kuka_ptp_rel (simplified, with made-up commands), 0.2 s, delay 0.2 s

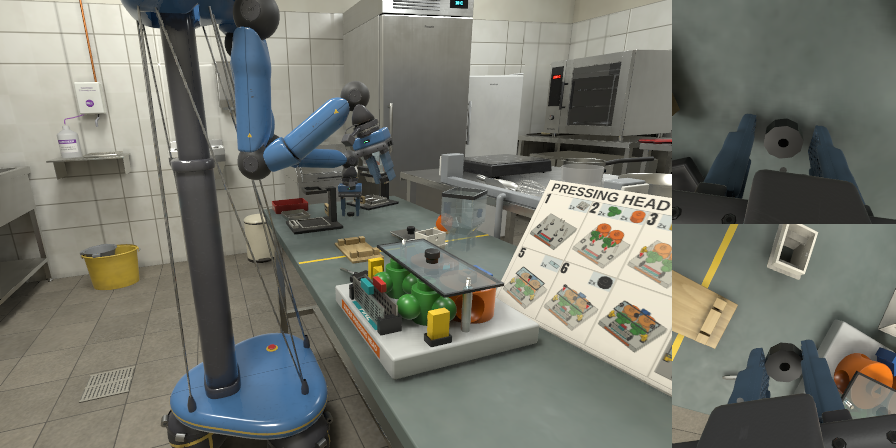R joints 22 -11 138 0 -107 -64, 373 -334 1034, 32 -12 -94, 62 -73 30, 31. L joints -2 6 78 0 -84 66, 467 206 796, 0 0 -100, 91 -42 0, 48. Torso joints 781. Base. Camera -72 -1295 1208, 29 92 -28, 95 -31 -3

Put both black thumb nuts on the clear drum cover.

R: GRIP(21.0)
L: GRIP(21.0)
